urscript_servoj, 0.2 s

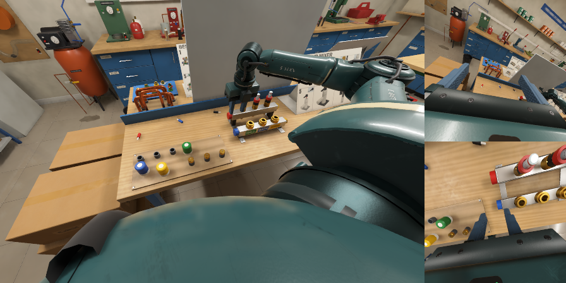R joints 78 78 -77 109 -98 87 48, 426 -403 159, 13 -5 -99, -30 -95 1, 38. L joints 69 45 -8 137 67 -96 -127, 406 194 509, 88 -42 -23, -36 -90 25, 110. Torso joints 482. Base. Head -35 50. Camera 92 -45 519, 53 -37 -76, -58 -82 0
servoj([1.3556, 1.3672, -1.3427, 1.9056, -1.7122, 1.5132, 0.8404]) # right
rq_move(166) # right
servoj([1.2120, 0.7885, -0.1332, 2.3899, 1.1695, -1.6739, -2.2230]) # left
rq_move(0) # left
set_torso([0.482])
set_base([0.000, 0.000, 0.0000])
set_head([-0.6135, 0.8644])

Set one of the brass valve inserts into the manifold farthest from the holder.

servoj([1.2969, 1.3887, -1.3635, 2.1006, -1.8085, 1.4331, 0.9838]) # right
set_base([0.000, 0.000, -0.0001])
set_head([-0.6106, 0.8627])
